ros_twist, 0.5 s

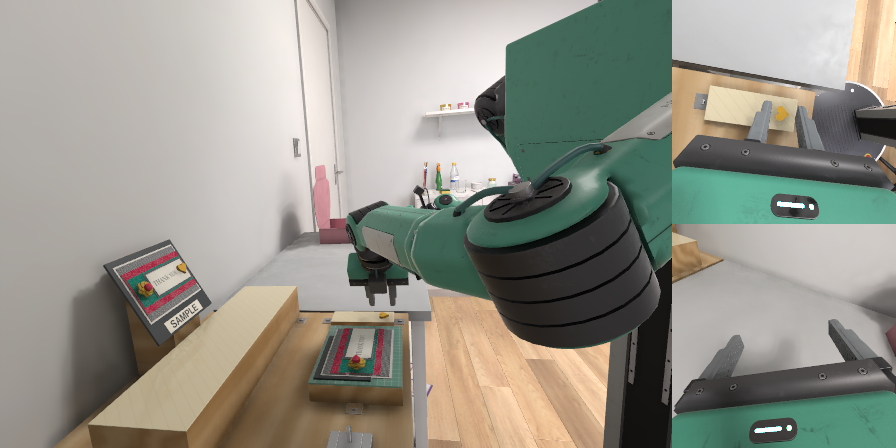R 288 -540 105, 94 -17 -28, -5 -92 38, 110. L 415 -172 52, -20 -49 -85, -93 37 1, 31. Base. Camera 632 518 354, -18 -96 -19, -98 20 -7

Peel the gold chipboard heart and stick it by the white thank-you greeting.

right_twist: {linear: {x: 0.000, y: 0.000, z: 0.000}, angular: {x: 0.00, y: 0.00, z: 0.00}}
right_gripper: {position: 0.110}
left_twist: {linear: {x: -0.002, y: -0.002, z: -0.003}, angular: {x: 0.00, y: 0.00, z: 0.00}}
left_gripper: {position: 0.031}
cmd_vel: {linear: {x: 0.000, y: 0.000}, angular: {z: 0.000}}
